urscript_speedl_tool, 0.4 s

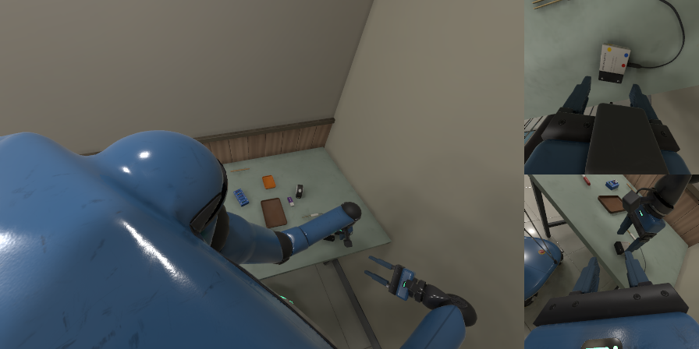R 418 739 171, -62 48 62, 34 -55 76, 47. L 336 821 326, 0 100 0, 98 0 -21, 72. Base. Camera 885, 0 76 65, 100 0 0

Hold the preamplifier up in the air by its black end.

speedl(in_tool([0.000, 0.000, 0.000, 0.00, 0.00, 0.00]), a=5) # right
rq_move(128) # right
speedl(in_tool([0.001, -0.005, 0.094, 0.00, 0.00, 0.00]), a=5) # left
rq_move(60) # left
set_base([0.000, 0.000, 0.000])
